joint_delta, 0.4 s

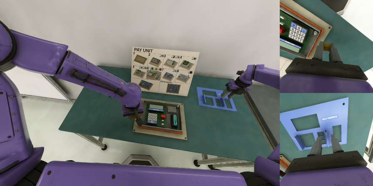R joints 120 47 12 61 122 70 -26, 545 -551 63, 0 0 -100, -15 -99 0, 33. L joints 139 10 44 124 -41 -50 105, 352 50 103, 0 1 -100, -25 97 1, 23. Torso joints 787. Base. Camera 123 3 634, 59 3 -81, 5 -100 0

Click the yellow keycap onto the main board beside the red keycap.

R500500500499500502499500 L402348614307553412443477 B500500500
